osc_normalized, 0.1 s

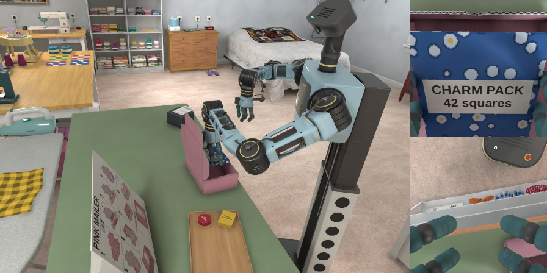R 326 -199 1029, 0 0 -100, -26 96 0, 37, tips 18 -27 111, 19 27 111, -19 26 111, -19 -26 111. L 459 50 968, 0 0 -100, -49 87 0, 112, tips 19 68 129, 19 -69 129, -19 -69 129, -19 68 129. Base. Camera 369 1104 1655, 10 -87 -49, -99 -13 4

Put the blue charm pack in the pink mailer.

[0.000, 0.000, 0.000, 0.000, 0.000, 0.000, 0.34, 0.000, 0.000, 0.000, 0.000, 0.000, 0.000, 0.000, 0.000, 0.000, 0.000, 0.000, 0.000, 0.001, 0.000, -0.042, 0.000, 0.000, 0.000, -0.91, 0.000, 0.000, 0.000, 0.000, 0.000, 0.000, 0.000, 0.000, 0.000, 0.000, 0.000, 0.000, 0.000, 0.000, 0.000]
